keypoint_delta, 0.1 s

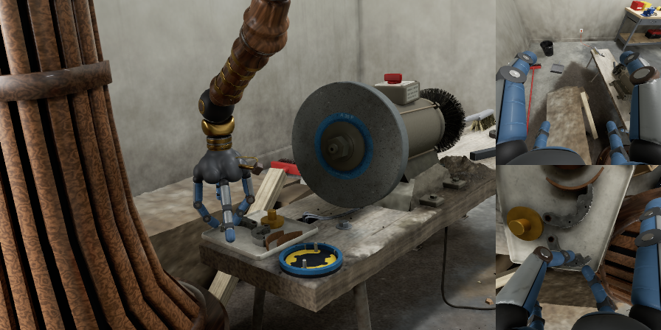R -97 469 1205, -3 100 -1, -99 -3 -13, 27, tips 0 -23 179, 142 0 161, 0 24 179, -143 0 160. L -371 -217 1703, 75 50 44, 65 -66 -37, 195, tips 0 110 179, 110 0 179, 0 -110 179, -110 0 179. Base. Camera 510, -2 27 96, 100 9 0

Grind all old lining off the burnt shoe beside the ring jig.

R500503499494500500503500501t500501500i504500496m500500501r496500496 L500500500 B500500500
